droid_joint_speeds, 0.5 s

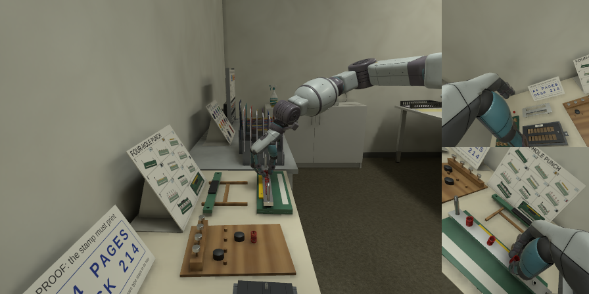R joints 111 87 -103 111 65 -48 35, 613 -519 75, -13 0 -99, 99 -2 -13, 8, tips 21 43 154, 34 71 155, 9 71 154. L joints 136 41 -72 100 76 -103 61, 726 149 589, 0 0 -100, -99 -12 0, 119, tips 22 14 152, 30 -130 154, 6 -130 154. Torso joints 450. Camera 868 541 479, -7 -96 -26, -100 8 -4

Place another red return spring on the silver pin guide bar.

[-0.06, 0.09, -0.02, 0.10, -0.30, 0.23, 0.22, 1.00, 0.000, 0.000, 0.000, 0.000, 0.000, 0.000, 0.000, 0.000, 0.000, 0.00, 0.00, 0.00, 0.00, 0.00, 0.00, 0.00, 0.00, 0.000, 0.000, 0.000, 0.000, 0.000, 0.000, 0.000, 0.000, 0.000, 0.000]
